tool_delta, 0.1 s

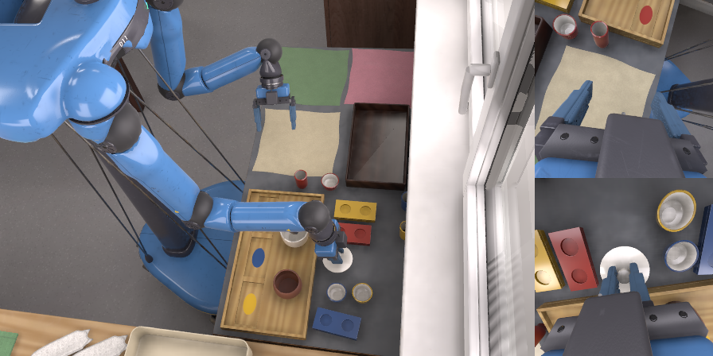R -16 1417 620, 21 98 -3, -16 0 -99, 20. L -171 1354 1027, -2 82 -58, -100 0 4, 94. Base. Camera 1479, -12 84 52, 99 14 0

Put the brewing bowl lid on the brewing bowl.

R502497469500500500497 B500500500
